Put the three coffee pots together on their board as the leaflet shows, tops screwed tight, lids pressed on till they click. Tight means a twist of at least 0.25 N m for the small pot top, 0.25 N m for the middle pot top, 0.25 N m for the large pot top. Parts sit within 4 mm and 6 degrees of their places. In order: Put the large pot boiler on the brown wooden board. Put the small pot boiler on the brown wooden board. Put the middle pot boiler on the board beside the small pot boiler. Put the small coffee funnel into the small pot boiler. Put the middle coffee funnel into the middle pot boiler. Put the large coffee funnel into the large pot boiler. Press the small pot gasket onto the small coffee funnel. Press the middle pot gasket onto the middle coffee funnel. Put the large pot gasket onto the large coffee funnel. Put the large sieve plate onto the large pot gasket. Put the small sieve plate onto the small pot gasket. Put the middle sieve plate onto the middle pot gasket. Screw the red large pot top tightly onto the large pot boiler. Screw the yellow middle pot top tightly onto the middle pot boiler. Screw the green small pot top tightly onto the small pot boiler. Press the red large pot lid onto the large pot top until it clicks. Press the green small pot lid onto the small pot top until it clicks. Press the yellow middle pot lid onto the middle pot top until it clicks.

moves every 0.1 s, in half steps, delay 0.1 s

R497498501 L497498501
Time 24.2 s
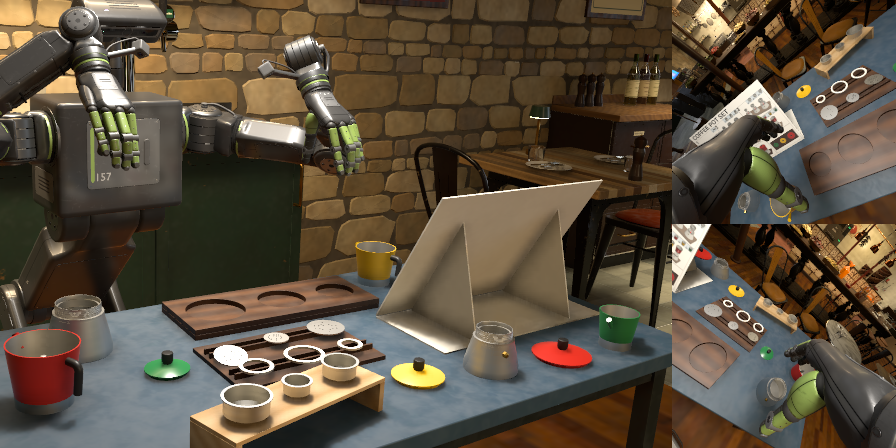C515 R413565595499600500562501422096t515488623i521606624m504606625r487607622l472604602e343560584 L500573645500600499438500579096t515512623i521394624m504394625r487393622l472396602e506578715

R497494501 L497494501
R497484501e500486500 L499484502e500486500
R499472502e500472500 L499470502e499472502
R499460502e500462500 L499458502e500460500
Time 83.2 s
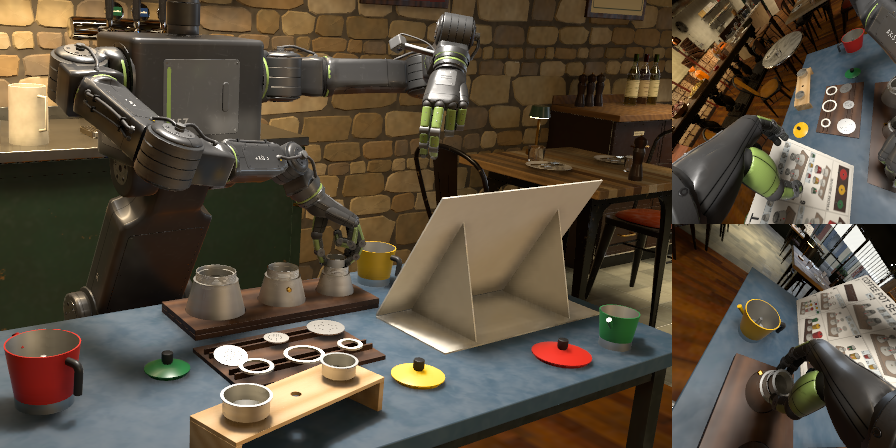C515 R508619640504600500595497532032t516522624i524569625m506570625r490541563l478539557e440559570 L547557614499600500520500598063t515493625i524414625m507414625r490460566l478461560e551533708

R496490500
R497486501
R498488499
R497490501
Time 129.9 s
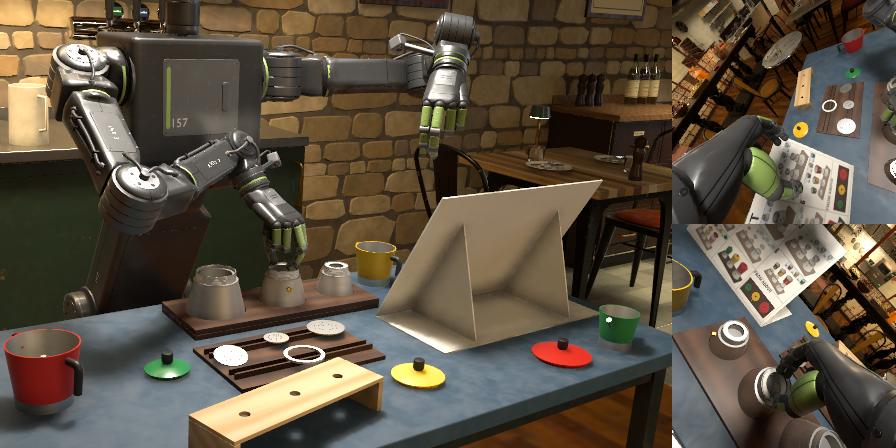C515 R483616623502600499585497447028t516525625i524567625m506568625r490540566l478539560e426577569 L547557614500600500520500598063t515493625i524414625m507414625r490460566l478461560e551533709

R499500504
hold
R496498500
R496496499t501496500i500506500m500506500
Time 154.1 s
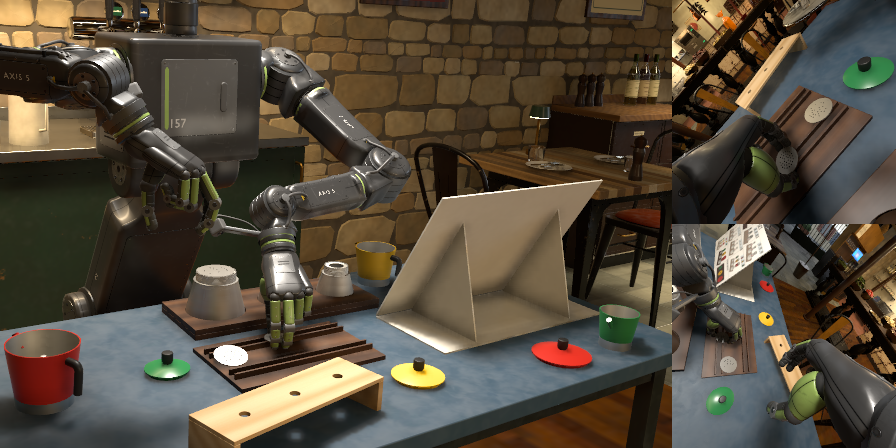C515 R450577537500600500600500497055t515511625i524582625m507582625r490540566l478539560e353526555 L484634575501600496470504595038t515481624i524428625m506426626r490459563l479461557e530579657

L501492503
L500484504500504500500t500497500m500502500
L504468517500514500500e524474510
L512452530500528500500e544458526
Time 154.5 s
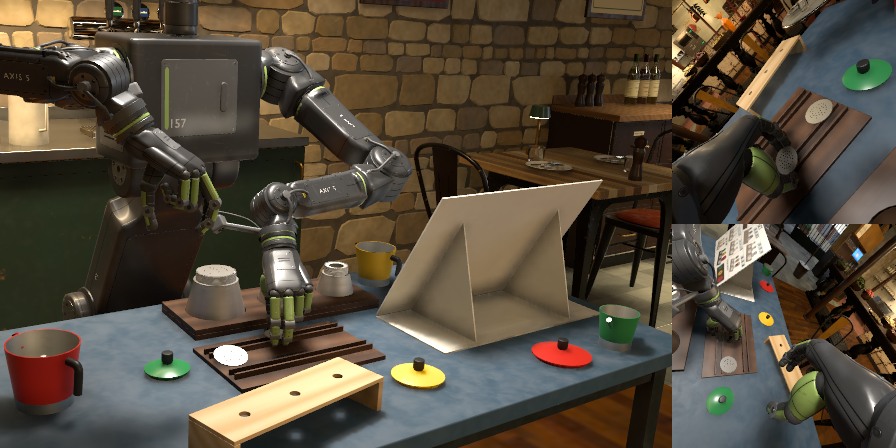C515 R450577537500600500600500497055t515511625i524582625m507582625r490540566l478539560e353526555 L484630576501600496475504597038t515481624i524428625m506427625r490459563l479461557e532576658

L521438551499548502500e561438552
L526428570501566503500
L529424584502578501500
L531428590502582501500e558388587
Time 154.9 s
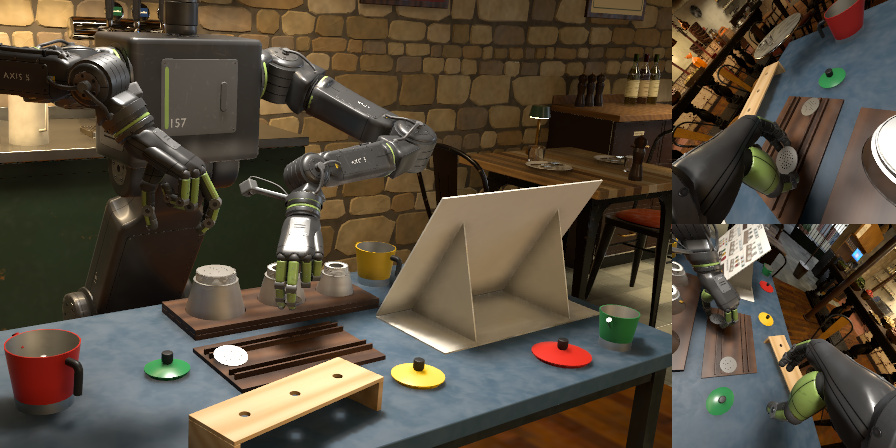C515 R450577537500600500600500497055t515511625i524582625m507582625r490540566l478539560e353526555 L489616590500600497520503598038t515481624i524428625m506427625r490459563l479461557e546560673

L529444584501576503500e541396581
L528462577501568503500
L526474575501564503500
L528488577501562503500
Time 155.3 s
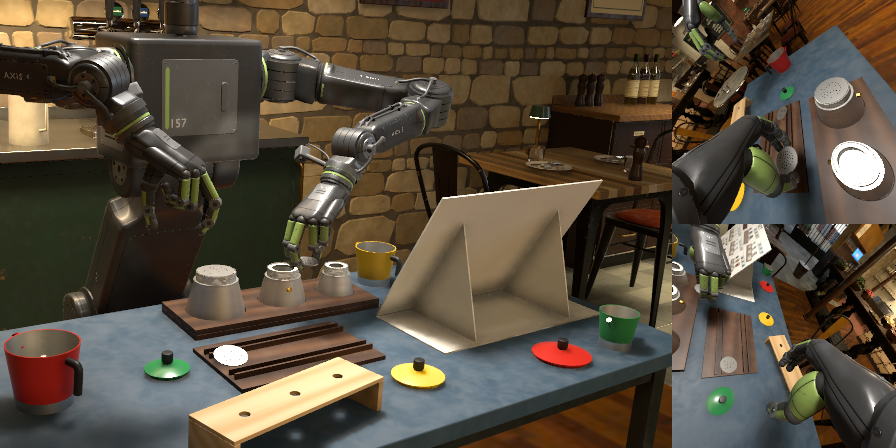C515 R450577537500600500600500497055t515511625i524582625m507582625r490540566l478539560e353527555 L495608606499600497562503578038t515481624i524428625m506427625r490459563l479461557e552545685

L530502583501564503500e498518559
L530512587501568503500e495534556
L535522597501574503500
L537528598502576501500
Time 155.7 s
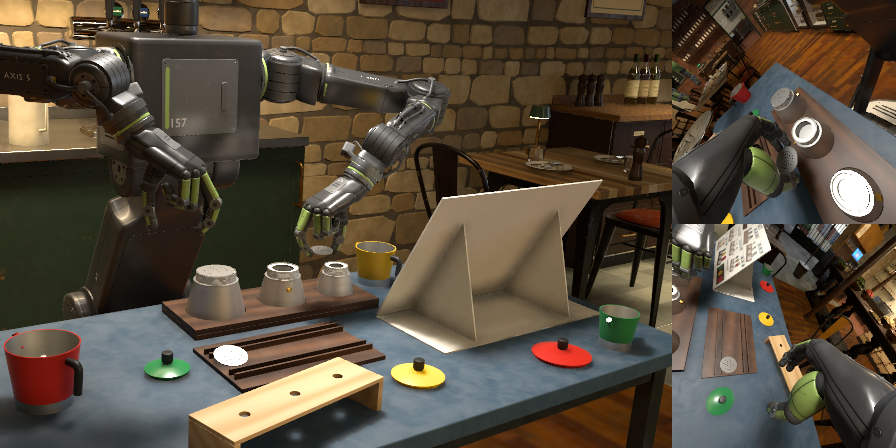C515 R450577537500600500600500497055t515511625i524582625m507582625r490540566l478539560e353526555 L502609623497600498591504540038t515481624i524428625m506427625r490459563l479461557e552547699

L528530582502564501500
L520528557502546501500
L511520532502526501500
L505512515
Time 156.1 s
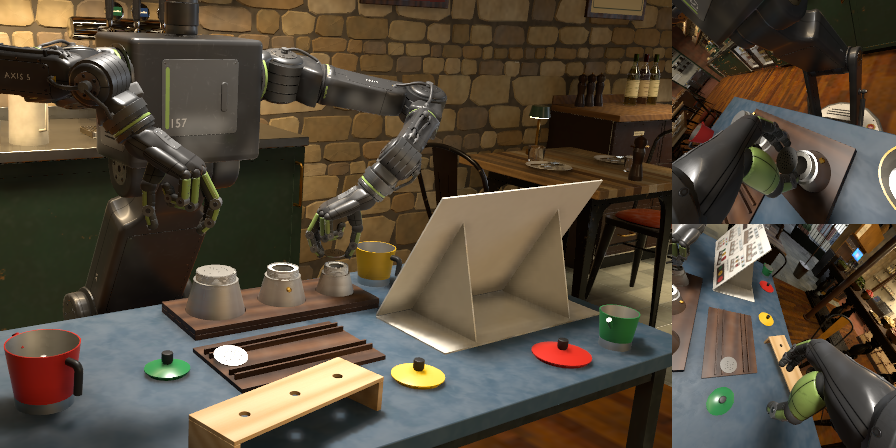C515 R450577537500600500600500497055t515511625i524582625m507582625r490540566l478539560e353526555 L508615639496600499600504500038t515481624i524428625m506427625r490459563l479461557e551549705

L500506506503502499500
hold
hold
hold
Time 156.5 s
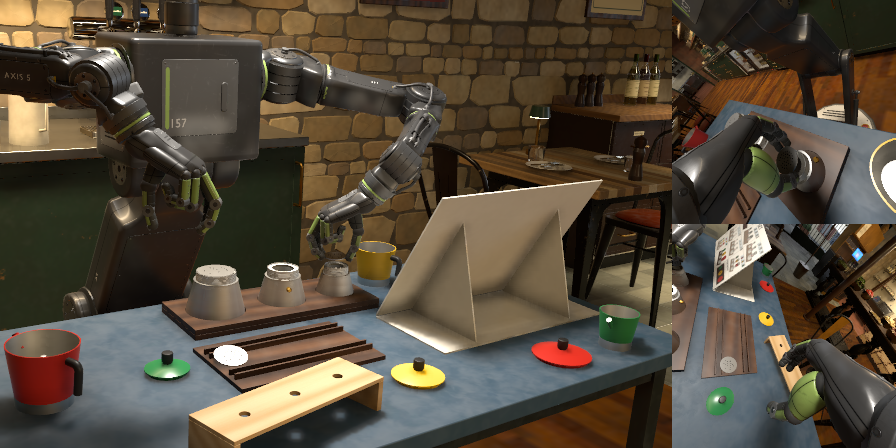C515 R450577537500600500600500497055t515511625i524582625m507582625r490540566l478539560e353526555 L508616640496600500600504498038t515481624i524428625m506427625r490459563l479461557e551550705

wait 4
L498500499
hold
hold
L501498503497500501500
L501500503495502502500
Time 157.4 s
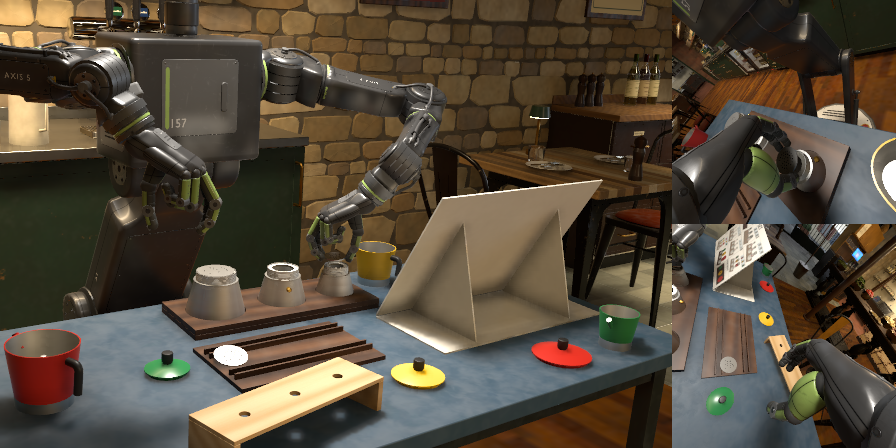C515 R450577537500600500600500497055t515511625i524582625m507582625r490540566l478539560e353526555 L508617639496600500600504498038t515481624i524428625m506427625r490459563l479461557e551550705

L503502503493500502500
L505504504491500501500
L503504503491500501500
L501506503493500502500
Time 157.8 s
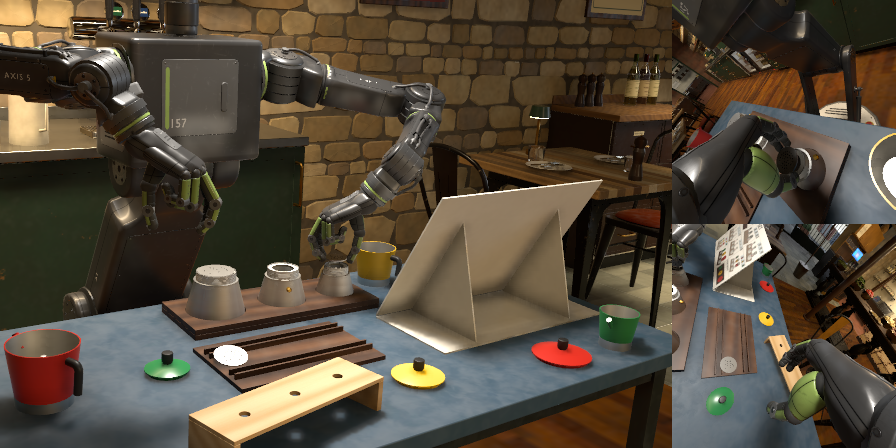C515 R450577537500600500600500497055t515511625i524582625m507582625r490540566l478539560e353526555 L509618639495600495600505497038t515481624i524428625m506427625r490459563l479461557e551550708

L499506502
Lt501497500
L499500502500502500500t500499500m500501500
Lt500501500i500499500m500499500
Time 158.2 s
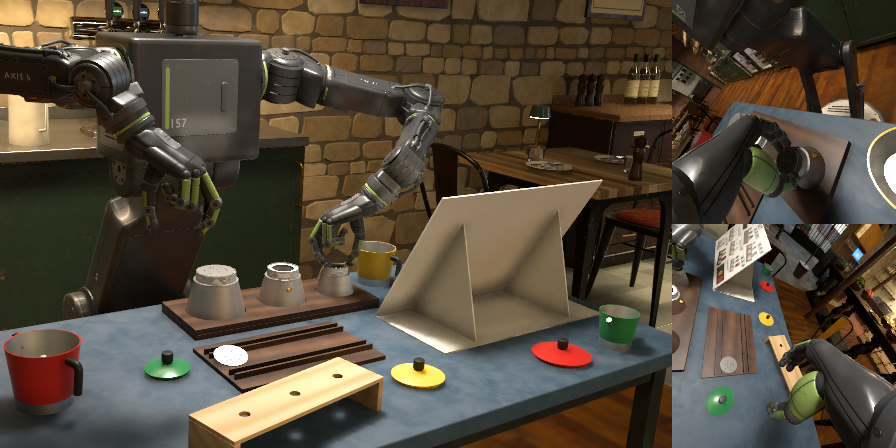C515 R450577537500600500600500497055t515511625i524582625m507582625r490540566l478539560e353526555 L509619639494600493600505497038t515481624i524428625m506427625r490459563l479461557e550550709

L499498502t500503500i500496500m500496500
L497496501t500505500i500494500m500494500
L497494501t500506500i500494500m500494500r500500502l500500501
L499494502t500504500l500500502
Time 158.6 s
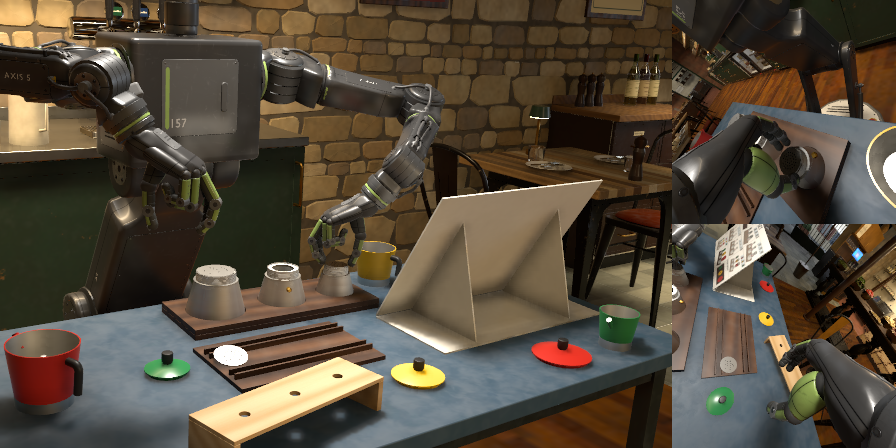C515 R450577537500600500600500497055t515511625i524582625m507582625r490540566l478539560e353526555 L509619639494600493600506496044t515483624i524424625m506423626r490459563l479461557e550551708

hold
Li500499501r500500502
Ll500500501
Lr500501501
L499498502502502501500t500493500i500506500m500506500
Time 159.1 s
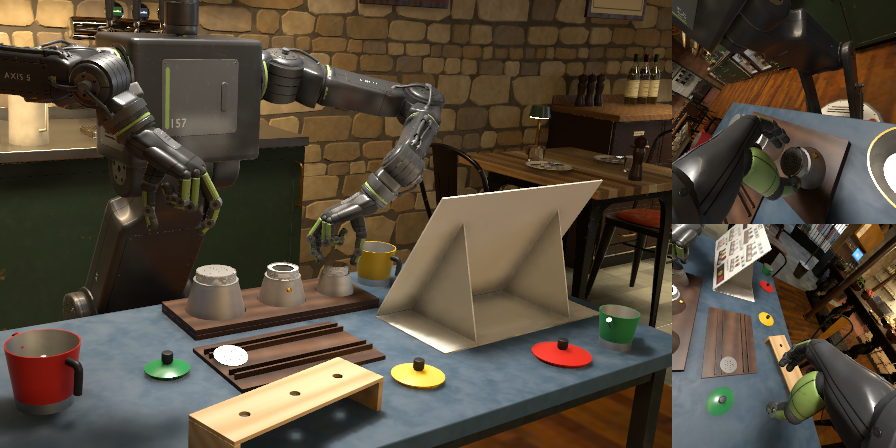C515 R450577537500600500600500497055t515511625i524582625m507582625r490540566l478539560e353526555 L509618639494600493600505496052t515487624i524420626m506419626r490459566l478461559e550550709

L500496500510502497500t500488500i500513500m500512500
L501494496515504495500t500488500i500513500m500512500
L500498496510502497500t500489500i499513500m500513500
L498502499503498499500t500491500m500506500
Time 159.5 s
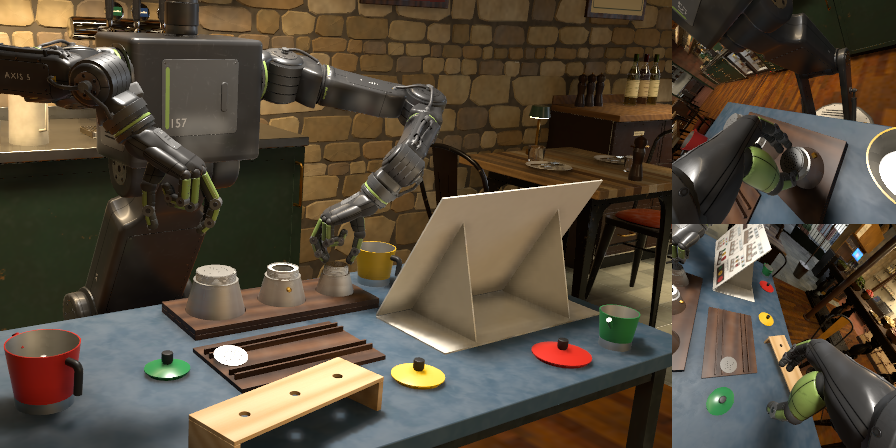C515 R450577537500600500600500497055t515511625i524582625m507582625r490540566l478539560e353526555 L509618639496600500600504495027t515475625i524434626m506432626r490460566l478461559e551551704

L499504504t500497500m500506500
L500504504t500496500
L502504505t500499499i500503499m500502499r500500499
L502504507r500499498l501500499
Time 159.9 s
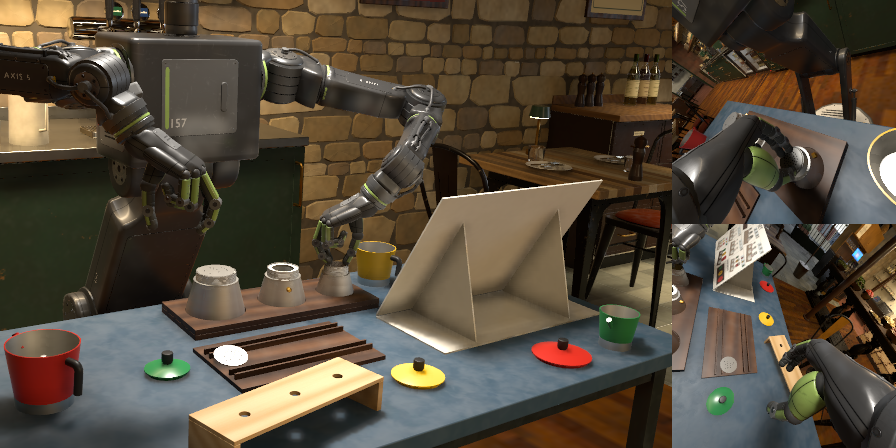C515 R450577537500600500600500497055t515511625i524582625m507582625r490540566l478539560e353526555 L509618639496600500600504496017t515470625i523439626m506438625r490460566l478461559e551551704

L500504506l501500498
L497502503t501498500i500498500m500500501r500500501l501500500
L496502500t501498501
L498502499i500497501
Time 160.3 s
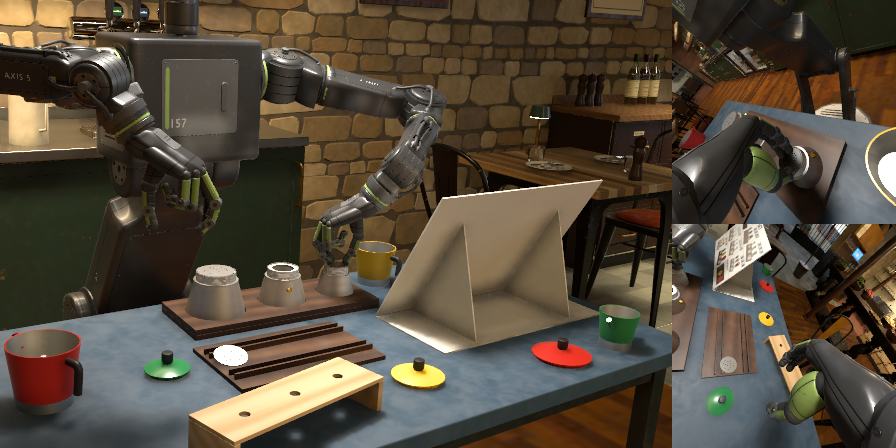C515 R450577537500600500600500497055t515511625i524582625m507582625r490540566l478539560e353526555 L509618639496600500600504496016t514470624i523440625m506438625r490460565l479461558e551551705

L500502500t501497500l500500501
L504502501t501497500
L502502505
L500502506i500501499
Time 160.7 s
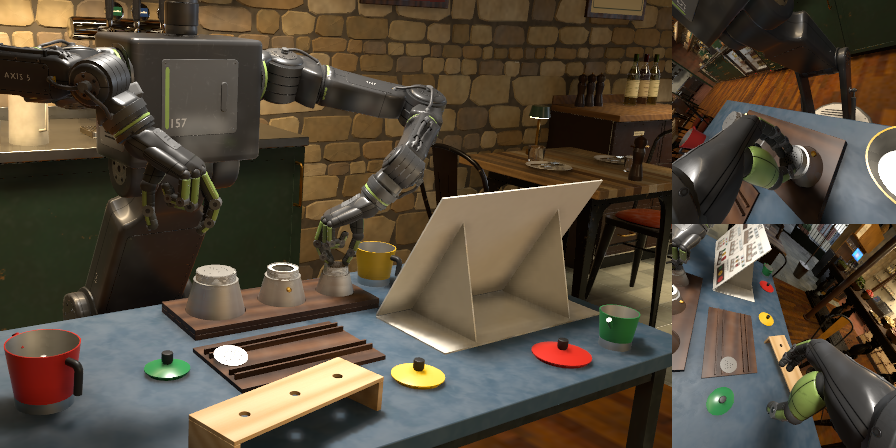C515 R450577537500600500600500497055t515511625i524582625m507582625r490540566l478539560e353526555 L510618639496600500600504496014t515467625i523437626m506438626r490460566l479461560e551551705

L496502505m500500499
L495500502t501504500i500496499m500495499
L497494503t502516500i500485500m500485500
L497490503t502518499
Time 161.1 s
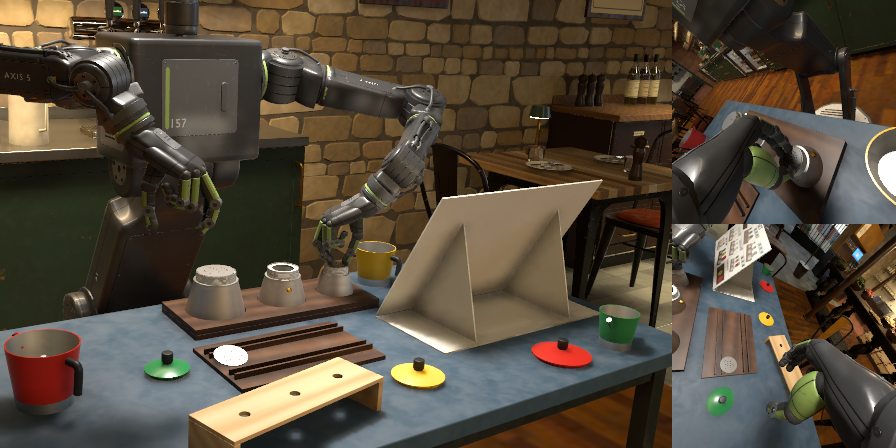C515 R450577537500600500600500497055t515511625i524582625m507582625r490540566l478539560e353527555 L509618639496600500600504496023t515471625i523434625m506433625r490460566l479461560e551551705

L499490502t501516499
Lt499504500m500497500
Lt499499500
hold
hold
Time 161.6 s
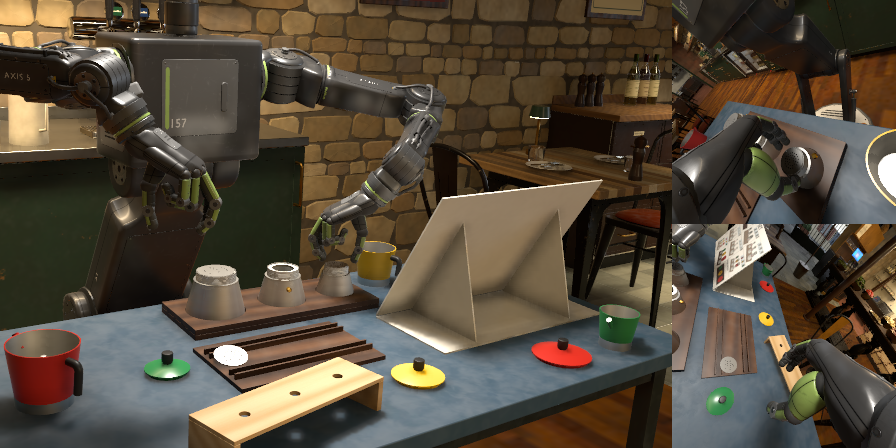C515 R450577537500600500600500497055t515511625i524582625m507582625r490540566l478539560e353526555 L509617639496600500600504496045t515484624i523424625m506424625r490460566l479461560e551550705

R503508508500506500500 L503492499500494500500t500499500
R508522514500512500500t500497500i500504500m500504500 L511482494500486500500e501486503
R515546523500524500500 L526466484500472500500
R522566532498534499500m500503500 L540452475501456498500
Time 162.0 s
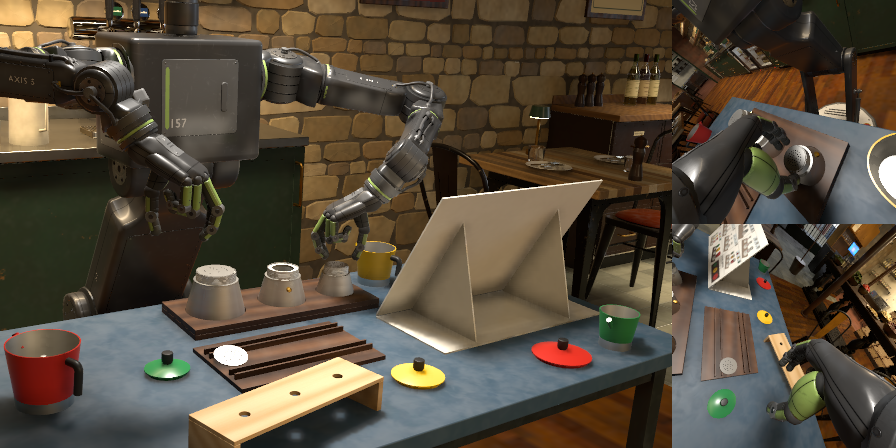C515 R452582539500600500599500487060t515510625i524584625m507585625r490540566l478539560e354527554 L512613637496600500600504507044t515483624i523424625m506424625r490460566l479461560e551548707

R529582541499542497500e527530485 L554440465501440498500
R531590547499548497500e536558480 L563432460501432498500
R533594547499552497500 L566426457501426498500
R536596546497552497500 L568426454501424496500
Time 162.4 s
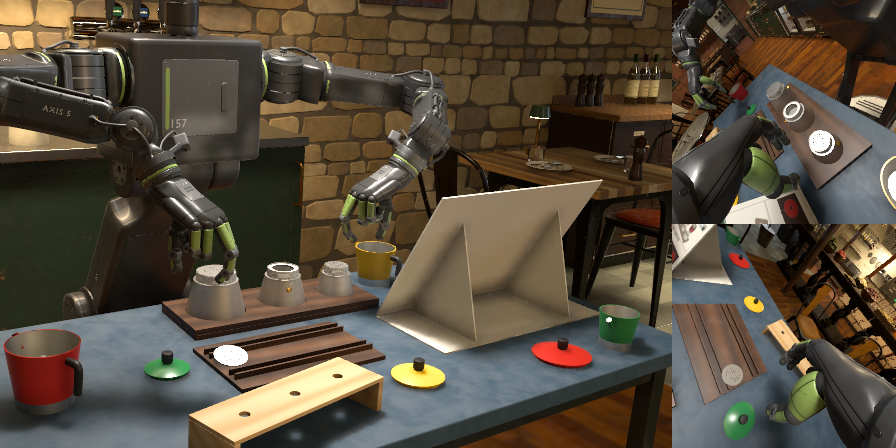C515 R458602548500600500589500454062t515509625i524585625m507585625r490540566l478539560e362537550 L525599628498600499584502554044t516483624i523424625m506424625r490460566l479461560e550543714

R536594546497550497500 L570426454501424496500
R533592543498548495500 L568426454501424498500e500470504
R525578535498540495500 L562432458501430498500
R516562526499530497500 L553440465501438498500
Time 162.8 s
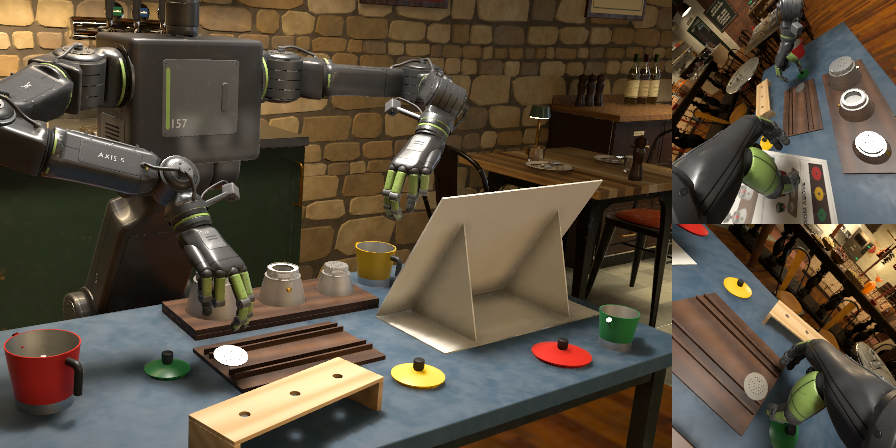C515 R465620557502600498571497429062t515509625i524585625m507585625r490540566l478539560e376548548 L539585619499600500548501588044t515483624i523424625m506424625r490460566l479461560e550538715

R508540514500518500500 L535456475501454498500
R502522507 L519470484501472498500
L507486492501488498500
L501494498
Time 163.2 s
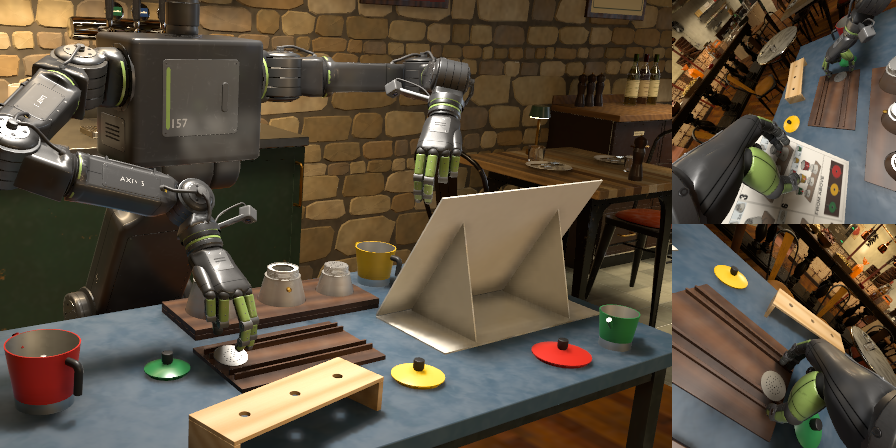C515 R467628559502600498562497422062t515509625i524585625m507585625r490540566l478539560e383557549 L547577614500600500520500598044t515483624i523424625m506424625r490460566l479461560e551535713

R498498499
L497498501500500500500
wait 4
R494498498 L496498500
hold
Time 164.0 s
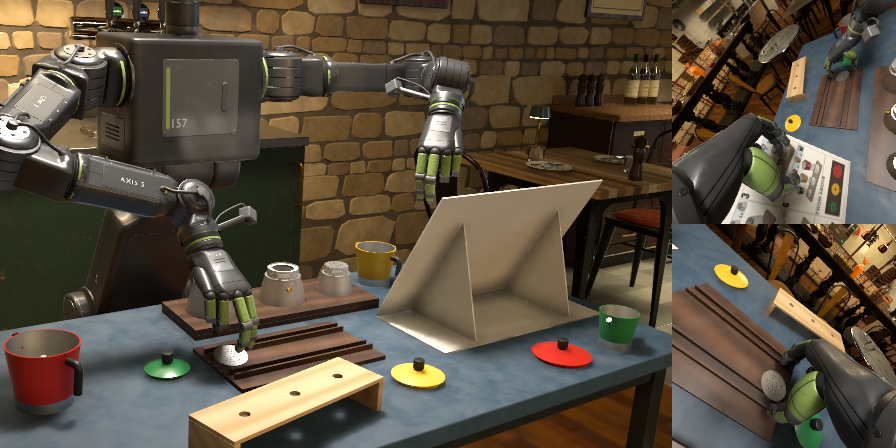C515 R467628559502600498563497422062t515509625i524585625m507585625r490540566l478539560e384557549 L547577614500600500520500598044t515483624i523424625m506424625r490460566l479461560e551535713

L496496500
hold
hold
R498502499 L497498501
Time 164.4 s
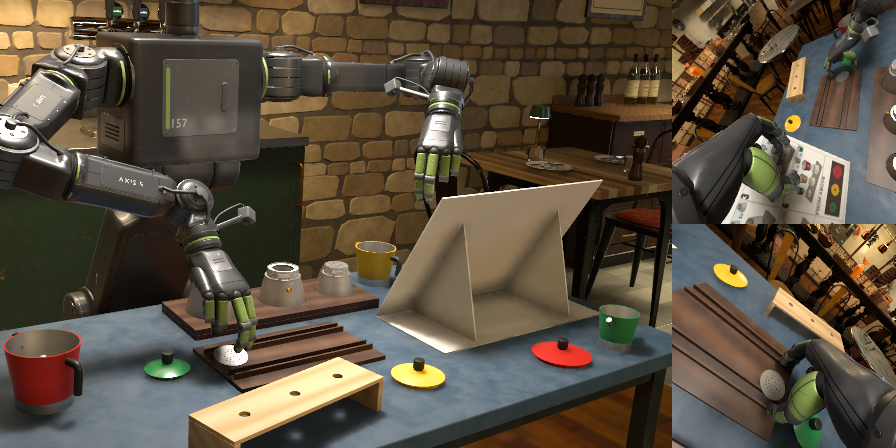C515 R467628559502600498563497422062t515509625i524585625m507585625r490540566l478539560e383557549 L547577614500600500520500598044t515483624i523424625m506424625r490460566l479461560e551535713

R501506498
R503512497
R503516497498502499500
R501520498
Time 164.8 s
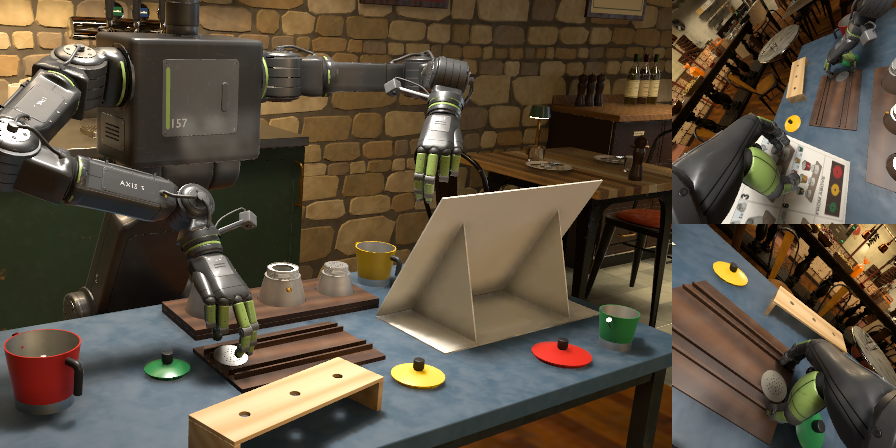C515 R467630558502600498562497422062t515509625i524585625m507585625r490540566l478539560e384558549 L546577614500600500520500598044t515483624i523424625m506424625r490460566l479461560e551535713

R498522499
R497516501
R495518502t501505500i500495500m500495500
R494518500t502505500
